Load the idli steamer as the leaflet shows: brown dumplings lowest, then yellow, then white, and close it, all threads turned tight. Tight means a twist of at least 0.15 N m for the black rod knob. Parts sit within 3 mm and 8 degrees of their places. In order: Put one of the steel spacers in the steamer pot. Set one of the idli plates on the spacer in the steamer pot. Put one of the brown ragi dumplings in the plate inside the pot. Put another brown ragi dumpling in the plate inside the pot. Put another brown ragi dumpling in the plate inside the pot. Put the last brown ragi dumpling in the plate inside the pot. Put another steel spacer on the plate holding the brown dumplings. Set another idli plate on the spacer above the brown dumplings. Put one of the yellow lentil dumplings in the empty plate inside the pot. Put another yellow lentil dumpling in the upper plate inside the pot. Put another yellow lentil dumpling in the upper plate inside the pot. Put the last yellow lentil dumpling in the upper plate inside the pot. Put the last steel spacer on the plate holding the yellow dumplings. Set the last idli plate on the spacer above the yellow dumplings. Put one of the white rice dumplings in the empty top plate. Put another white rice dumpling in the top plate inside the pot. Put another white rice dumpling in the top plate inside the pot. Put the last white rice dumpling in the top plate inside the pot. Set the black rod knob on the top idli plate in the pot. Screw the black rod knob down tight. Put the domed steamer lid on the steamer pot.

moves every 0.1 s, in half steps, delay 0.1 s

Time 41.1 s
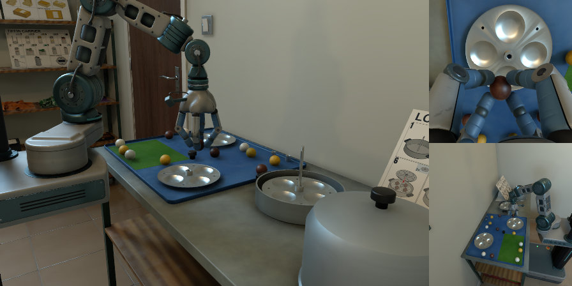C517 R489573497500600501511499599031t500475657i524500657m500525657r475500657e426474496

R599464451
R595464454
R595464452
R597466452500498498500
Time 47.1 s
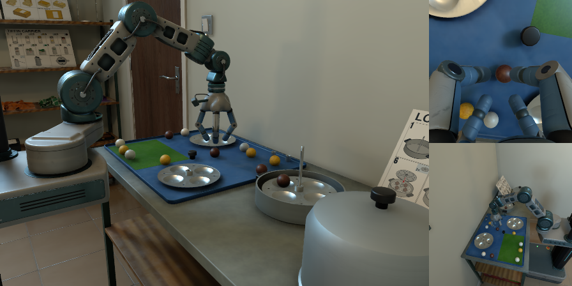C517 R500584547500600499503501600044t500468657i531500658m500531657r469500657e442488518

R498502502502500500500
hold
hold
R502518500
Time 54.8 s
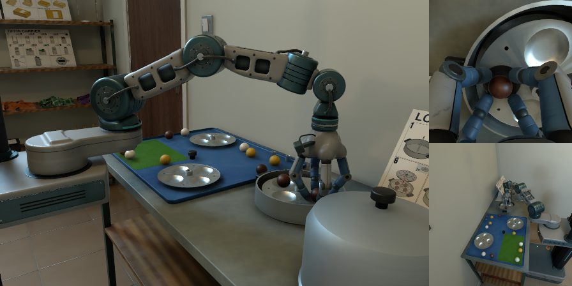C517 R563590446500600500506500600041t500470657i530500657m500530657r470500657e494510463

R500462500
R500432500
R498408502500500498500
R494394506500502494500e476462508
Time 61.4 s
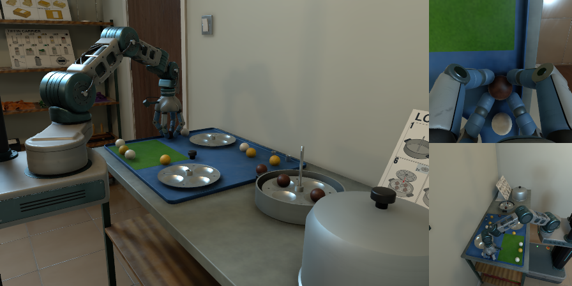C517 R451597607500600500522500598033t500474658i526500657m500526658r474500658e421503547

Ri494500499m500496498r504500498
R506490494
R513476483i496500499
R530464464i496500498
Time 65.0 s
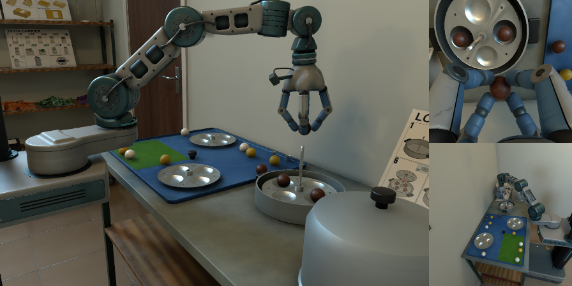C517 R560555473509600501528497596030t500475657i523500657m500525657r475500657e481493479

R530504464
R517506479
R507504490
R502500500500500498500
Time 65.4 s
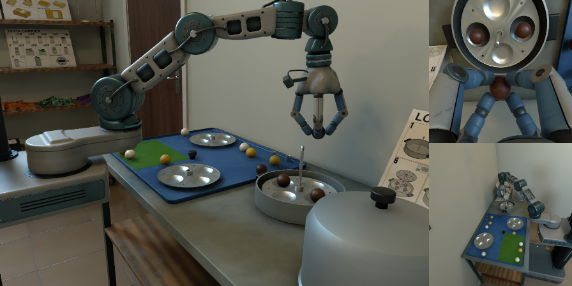C517 R566555466509600501528497596030t500475657i523500657m500525657r475500657e488497472

hold
hold
R498522500500500502500
R498546500500500504500
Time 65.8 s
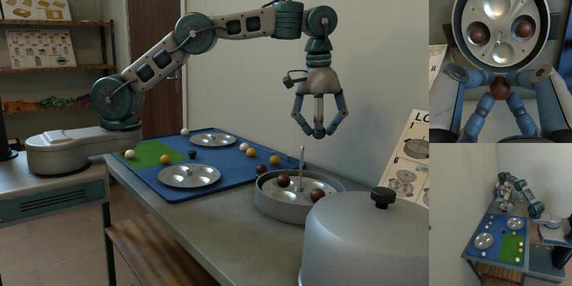C517 R566555466510600501528497596030t500475657i523500657m500525657r475500657e488497472

R500570502499502508500
R502584500499500512500e525548508
R502592502499500512500
R500592500499500508500
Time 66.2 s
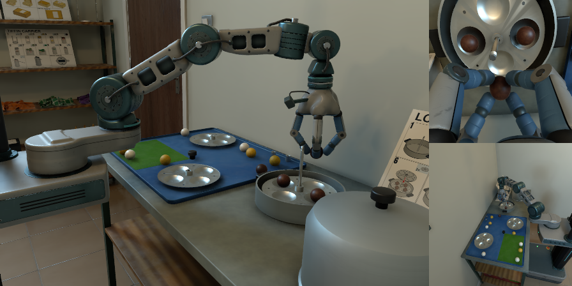C517 R566571466503600500528499596030t500475657i523500657m500525657r475500657e491503473

R500578500498500504500i496499499m500495498r504499498
R500564500
R500546500
R498532500
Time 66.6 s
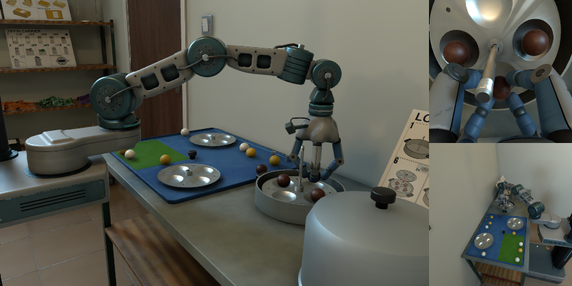C517 R566587466499600500528500596030t500475657i523500657m500525657r475500656e495511474

R500514500
Rt500501500i497499499m500497499r502499499
R500500500i497499499r502499499
Ri497499499r502499499
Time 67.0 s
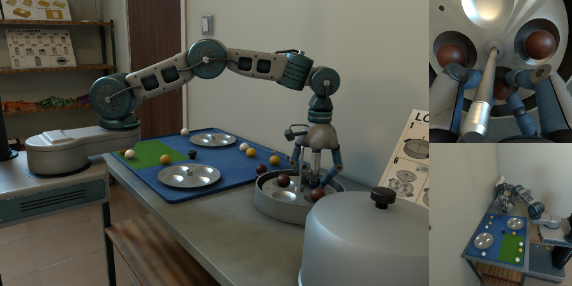C517 R566590466500600500528500596031t500475657i523500657m500525657r475500656e495512474

Ri498499499r502499499
Ri499500500m500499500r501499500
Rt500500499i499500500m500499500r501500500
Rt500498500i502500500m500502500r498500500
Rt500495500i504500500m500504500r496500500
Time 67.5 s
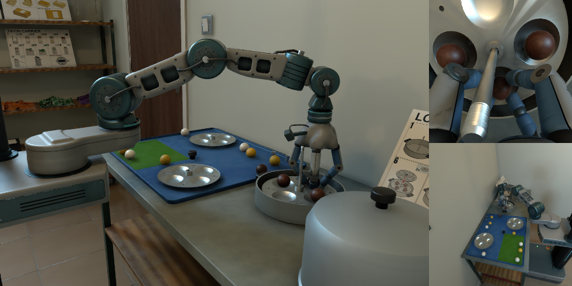C517 R566590466500600500528500596031t500475657i524500658m500525657r475500657e495512474

Ri504500500m500504500r496500500
Ri506500500
Rt500498500m500503500r498500500
hold
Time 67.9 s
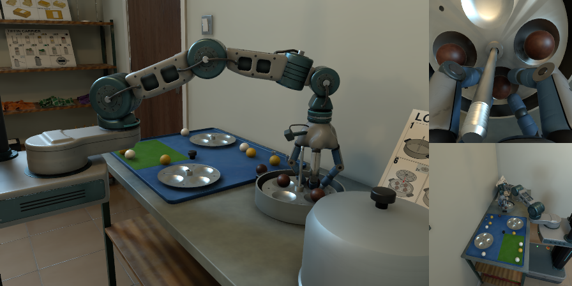C517 R566590466500600500528500596040t500470657i528500658m500529657r471500657e495512474

R500488500r498500501
R500466502
R505450516
R513446541m500501500
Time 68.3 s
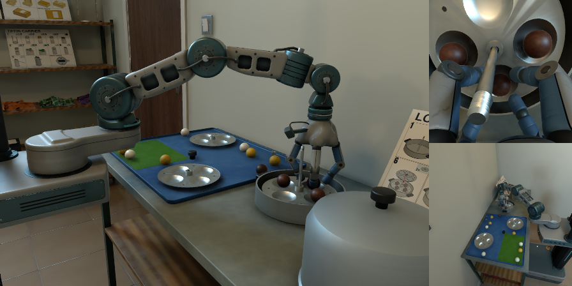C517 R566587466500600500528500596043t500469657i531500658m500531657r469500657e495511474

R519464569500498500500
R520488589
R504506594e507522546
R480514591500498500500
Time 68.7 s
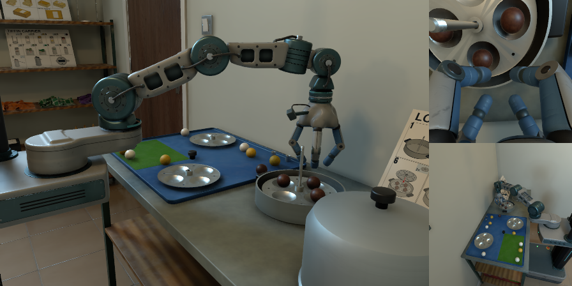C517 R569579479500600499527500596044t500469657i531500658m500532657r469500658e497511479

R449514583
R426512569502498500500
R415510554502498500500
R411508544500498500500
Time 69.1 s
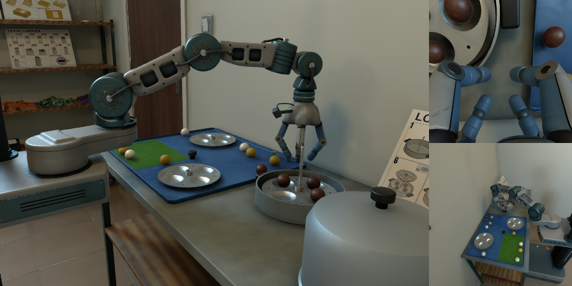C517 R560582496500600500526500597044t500469657i531500658m500532657r469500658e488507490

R416506538
R426506531500498502500
R443506524500498502500e453480519
R459504519e467490516
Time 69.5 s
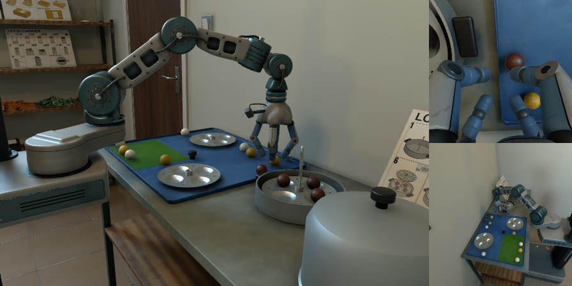C517 R542584504501600500525499597044t500469657i531500658m500532657r469500658e474498497

R475502512
hold
hold
R500500500
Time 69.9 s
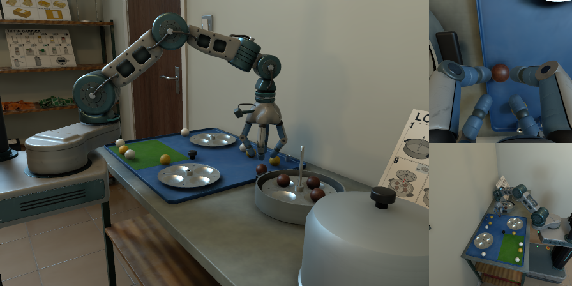C517 R536584507500600500525500597044t500469657i531500658m500532657r469500658e469496499

hold
R500502500
R500518502
R500534502498498500500
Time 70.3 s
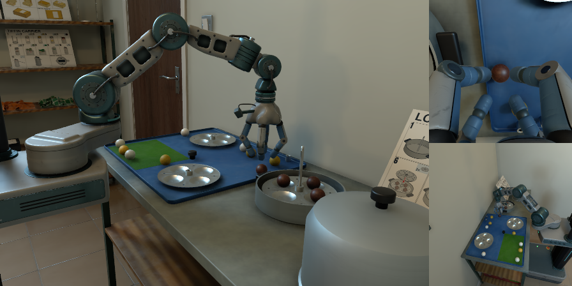C517 R536585507500600500524500597044t500469657i531500658m500532657r469500658e469496499

R500544502
R498546500500500500500
R500538500
R500526500
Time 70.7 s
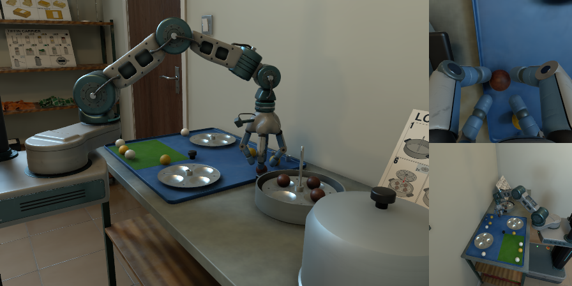C517 R536593507500600500524501597044t500469657i531500658m500532657r469500658e471499500

R500512500
hold
hold
R500500500
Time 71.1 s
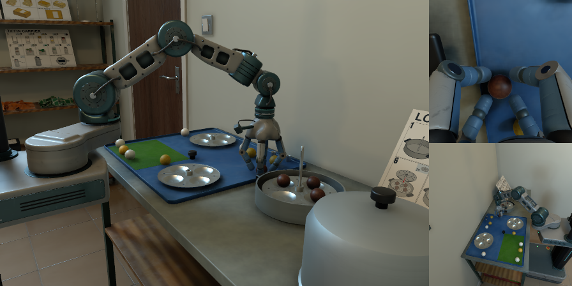C517 R536596507500600500524500597044t500469657i531500658m500532657r469500658e472500500

hold
Rt500504501i494500500m500496501r506500500
hold
Rt500504500m500495500
Rt500506500i494500500m500494500r506500500
Rt500506500i494500500m500494500r503500500
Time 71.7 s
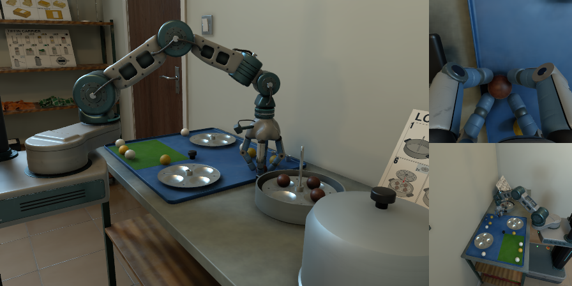C517 R536596507500600500524500597037t500472658i526500658m500528658r473500658e472500500

Rt500501500i499500500m500494500r501500500
Rt500503498i496500498m500497498r505500498
Rt500506497i491500496m500493496r509500496
Ri491500496
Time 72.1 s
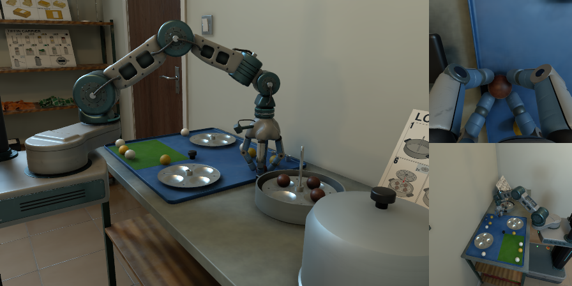C517 R536596507500600500524500597032t500474658i526500659m500525658r474500658e472500500

hold
R502490494t500505498m500494498
R501470484
R504450466
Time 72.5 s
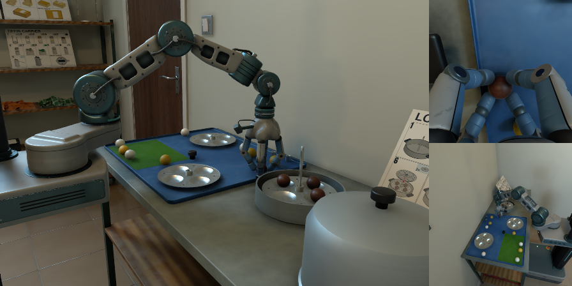C517 R536596507500600500524500597030t500475658i524500658m500524657r475500658e472500500

R506438441500502500500
R509436423
R511436415500502500500
R511436415500502500500e499482460
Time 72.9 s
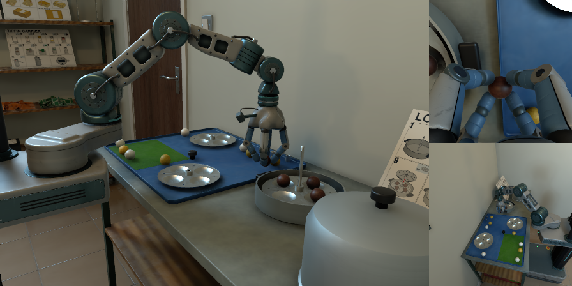C517 R538584496500600500525500597029t500475657i524500657m500524657r476500657e470494494

R510438413500504500500e499488460
R508440411
R510440411500504502500
R510440411
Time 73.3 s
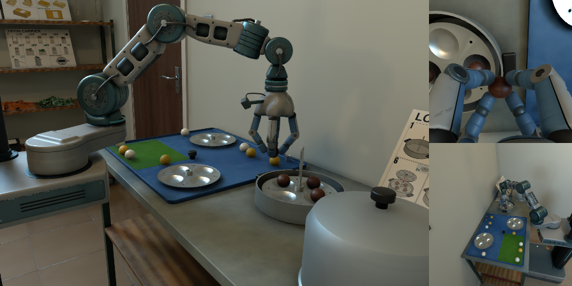C517 R540571478501600500527500596029t500476657i524500657m500524657r476500657e469491486

R510444411500502500500
R509450417500502500500
R509458427
R508472441500502500500
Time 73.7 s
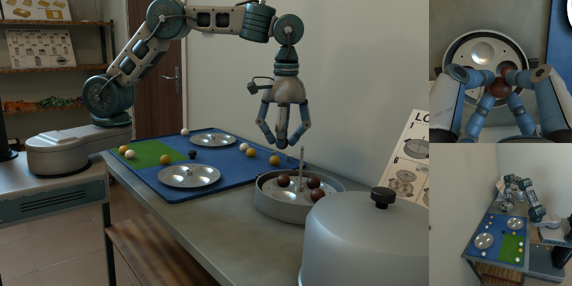C517 R542559459500600500529500596029t500476657i523500657m500523657r476500657e472489476

R505488458
R502496474
hold
hold
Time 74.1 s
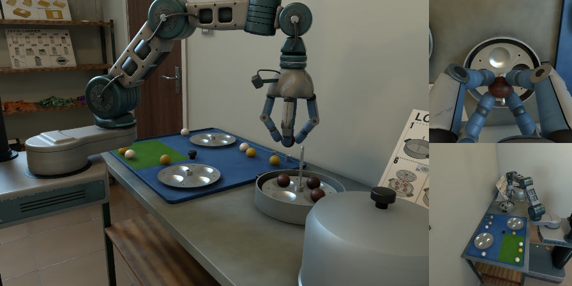C517 R543555450500600500529500596029t500476657i523500657m500523657r476500657e474489471

hold
R500520498
R500546498498500500500
R500570500
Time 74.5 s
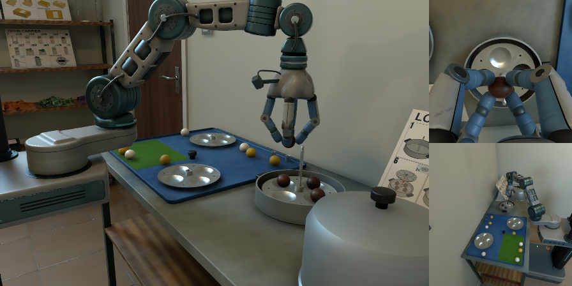C517 R543557449500600500529500596029t500476657i523500657m500523657r476500657e474489471

R500584500e508526505
R500592500
R500590500
R500578500
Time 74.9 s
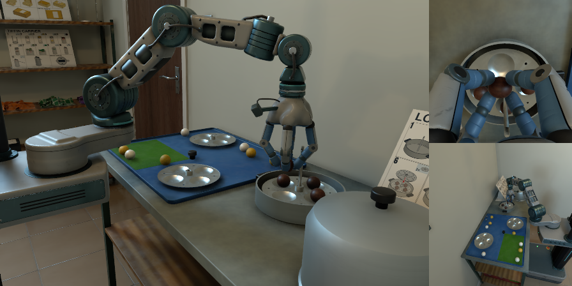C517 R543573449500600500530500596029t500476657i523500657m500523657r476500657e476494471

R500564500
R500546502i494499498r506499498
R500530502
R500514500
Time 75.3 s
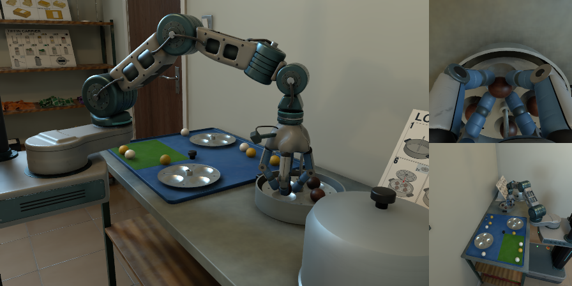C517 R543588449500600500529501596029t500476657i523500657m500523657r476500657e479498471

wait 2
R500500500
hold
Rt500502499i497499499m500497499r503499499
Rt500501500i500500499m500501500r500500499
Rt500498500i502500500m500502500r498500500
Rt500496500i504500500m500504500r496500500
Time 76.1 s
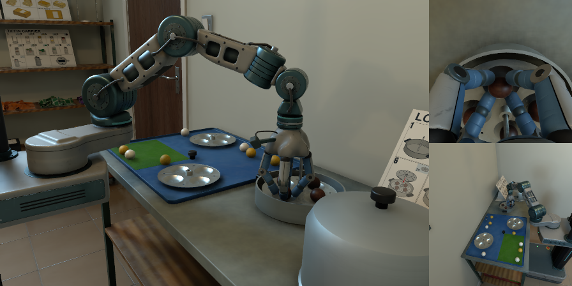C517 R543590449500600499529501596030t500475657i524500658m500524657r476500658e479499471

Rt500493500i507500500m500506500r494500500
Rt500495500
Ri504500500
hold
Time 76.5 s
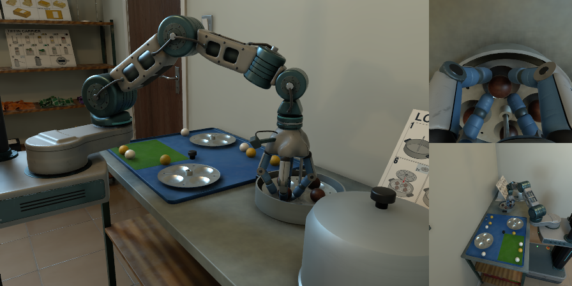C517 R543590449500600499529501596041t500469657i530500658m500529657r470500657e479499471

R500488500
R500464500
R496436504
R493414512
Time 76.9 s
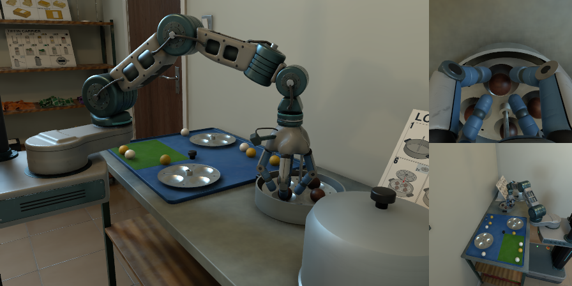C517 R543586449500600499529501596043t500469657i531500658m500531657r469500657e478498471

R486408527
R477412546e464468530
R466428566500502502500e455472543
R457448581
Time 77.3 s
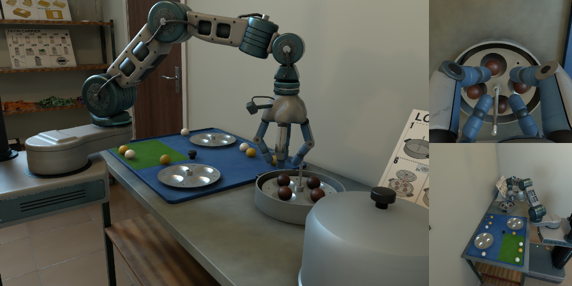C517 R540568455501600499529501596043t500469657i531500658m500531657r469500657e472490475

R454468591
R456486595502500500500
R464498601
R477508604
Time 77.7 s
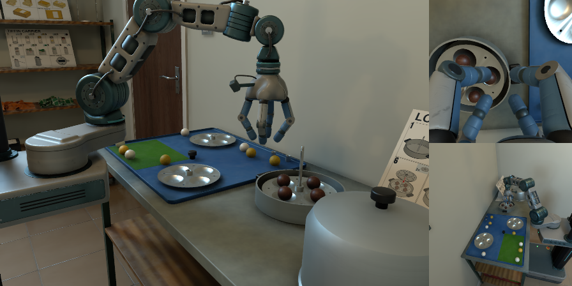C517 R531560473501600500530500595043t500469657i531500658m500531657r469500657e460484485

R491516607
R505522606500502500500
R515528603
R525534601
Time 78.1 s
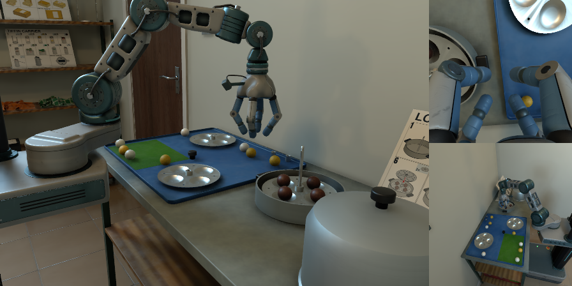C517 R528563495501600500531500595043t500469657i531500658m500531657r469500657e457484494

R534536598502500500500e539540538
R540538594e545548537
R544542589e549554537
R548542587502500498500
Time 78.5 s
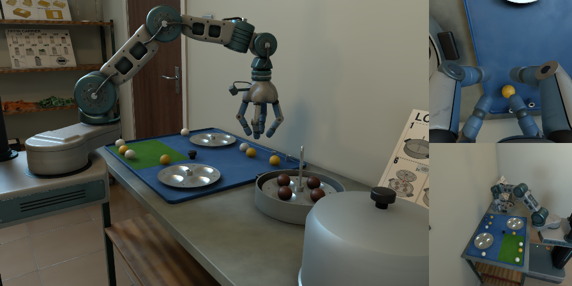C517 R535571516500600500531500595043t500469657i531500658m500531657r469500657e465492503

R550542587
R550542585
R545540579
R540534568
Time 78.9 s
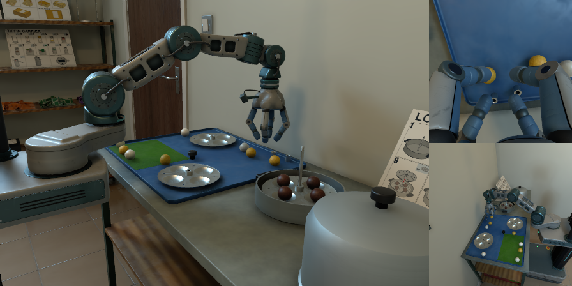C517 R544579535500600500532500595043t500469657i531500658m500531657r469500657e477505511

R534526554
R525518538
R518512523
R509504509
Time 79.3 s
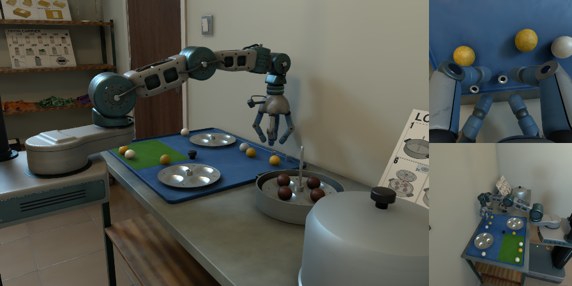C517 R551585547501600500531500595043t500469657i531500658m500531657r469500657e486519515

hold
hold
R500500500502500500500
hold
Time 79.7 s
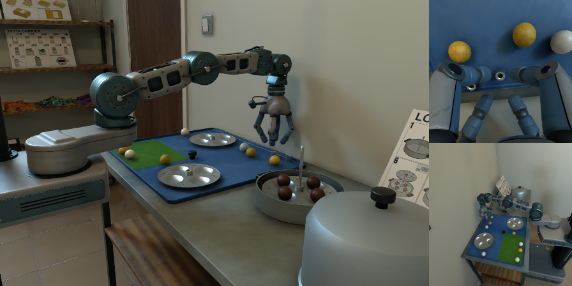C517 R552586548501600500531499595043t500469657i531500658m500531657r469500657e487521514

hold
R502516500t500505500i495500500m500495500r505500500
R502534500
R502544500i495500500m500495500r505500500
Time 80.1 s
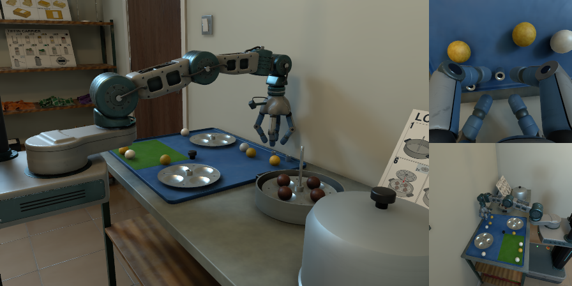C517 R552587548501600501532499595042t500470657i531500658m500530657r469500657e488521514

R500544500i496500499m500496499r503500499
R500536500500500498500t500504499i493500498m500494498r506500498
R500526500t500501499i497500499m500497499r503500499
R500514500t500503499i495500498m500495498r505500498
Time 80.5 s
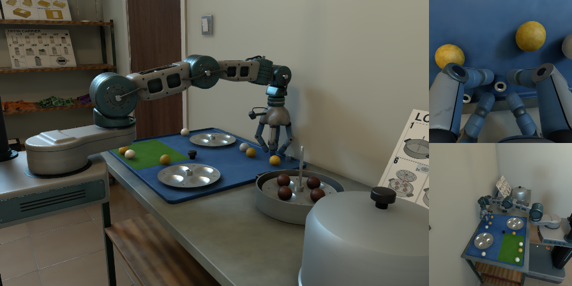C517 R552596548501600501532499595031t500474657i525500657m500524657r475500657e488524515

Rt500499501i503500501m500503501r498500501
Ri503500501
hold
hold
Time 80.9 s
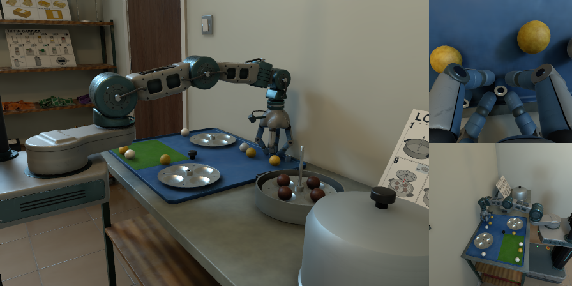C517 R552598548502600501532499595029t500475657i523500657m500523657r476500656e487524515

Rt500505500i496500501m500496501r504500501
hold
Rt500505500i495500500
Rt500505500i494500500m500494500r506500500
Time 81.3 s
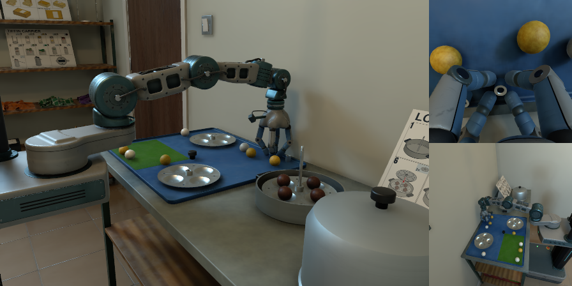C517 R552598548502600501532499595024t500479658i522500658m500522658r478500658e487524515

Rt500505500i494500500m500494500r506500500
Rt500505500i495500500m500494500r506500500
Rm500494500r506500500
Rt500503498i494500497m500495497r505500497
Rt500507495i488500493m500489493r511500493
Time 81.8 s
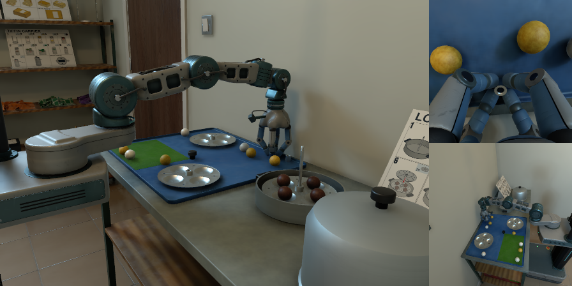C517 R552598548502600501532499595015t500483658i517500659m500517659r483500659e487524515

Rt500511494i482500490m500483490r517500490
Rt500511494m500483490r517500490
hold
R499488492t500510495
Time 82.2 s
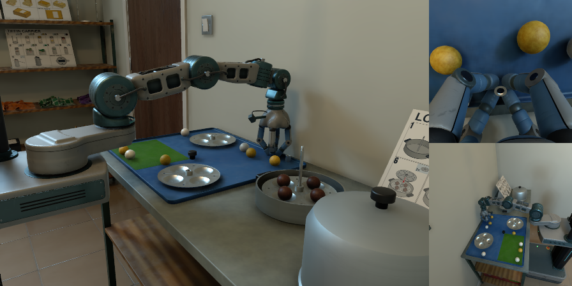C517 R552598548502600501532499595012t500484657i516500657m500516657r484500657e487524515

R501470478e492482495
R501454456e489464485
R501448430500498500500
R502448408
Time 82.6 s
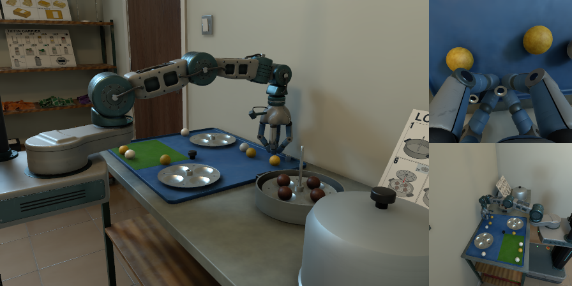C517 R552592544502600501532498595012t500484657i516500657m500516657r485500657e486520513

R501448398498498502500
R501450398498498502500
R501452398
R501452398498498502500
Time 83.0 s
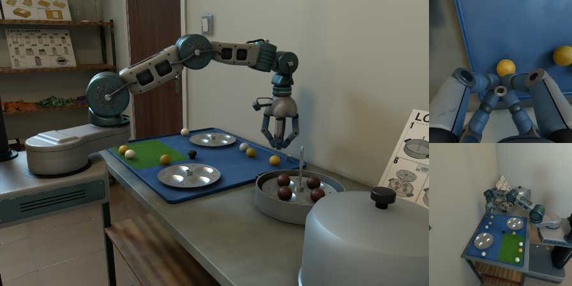C517 R553582524501600501530499595012t500484657i516500657m500516657r485500657e483508504

R503452396498496502500
R503454396e495480454
R501454396498498500500
R501454398498498500500
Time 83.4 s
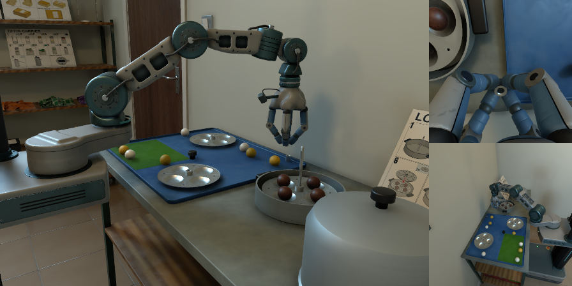C517 R554572501501600501528499596012t500484657i516500657m500516657r485500657e481501494

R503456396498498502500
R503458394500498502500
R501458396500496502500
R502464404
